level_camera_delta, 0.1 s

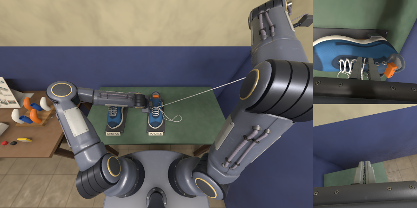R 481 272 392, 63 77 -9, -14 0 -99, 3. L -50 646 444, 20 88 44, -6 -43 90, 13. Base. Head 0 54. Camera 804, 0 81 59, 100 0 0

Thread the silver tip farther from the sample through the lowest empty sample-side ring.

R500500500500500500497 L501503501 B500500500
